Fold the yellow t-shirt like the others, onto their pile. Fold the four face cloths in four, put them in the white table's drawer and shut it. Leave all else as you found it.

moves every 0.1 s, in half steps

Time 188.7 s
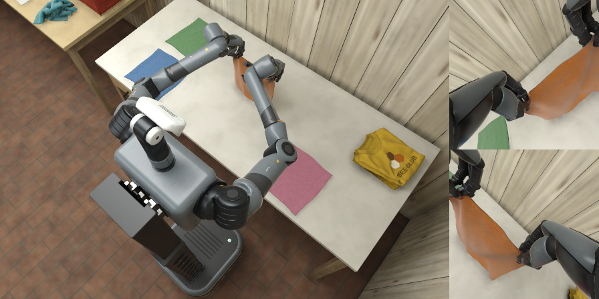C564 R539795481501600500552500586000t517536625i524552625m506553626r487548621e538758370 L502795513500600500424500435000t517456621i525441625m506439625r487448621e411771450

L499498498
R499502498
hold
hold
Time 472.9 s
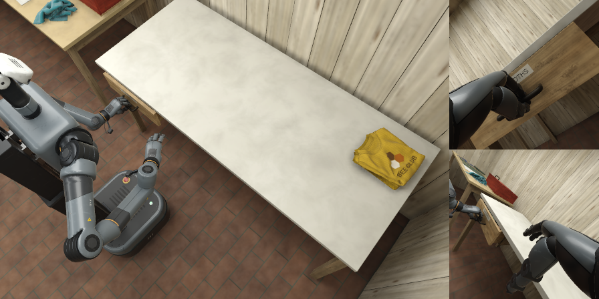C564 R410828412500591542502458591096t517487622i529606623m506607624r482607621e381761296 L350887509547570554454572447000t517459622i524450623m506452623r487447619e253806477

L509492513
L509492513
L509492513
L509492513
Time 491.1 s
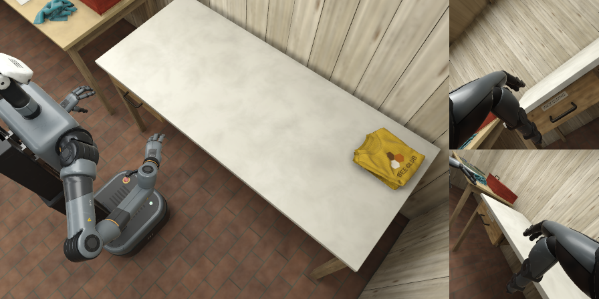C564 R410828412501591542502458591096t517487622i529606623m506607624r482607621e381761296 L314843488547570554454572447096t517513622i529396624m506393625r482393621e223761473

hold
hold
hold
hold
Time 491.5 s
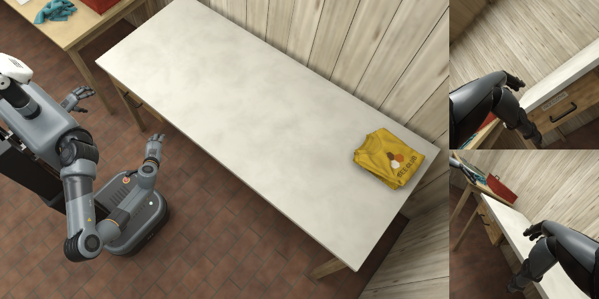C564 R410828412500591542502458591096t517487622i529606623m506607624r482607621e381761296 L314843488547570554454572447096t517513622i529396624m506393625r482393621e223761473

hold
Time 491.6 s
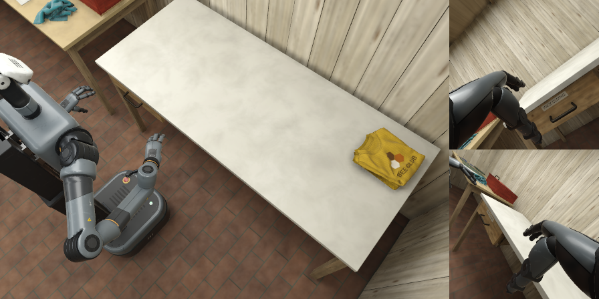C564 R410828412500591542502458591096t517487622i529606623m506607624r482607621e381761296 L314843488547570554454572447096t517513622i529396624m506393625r482393621e223761473

hold
hold
hold
hold
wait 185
done
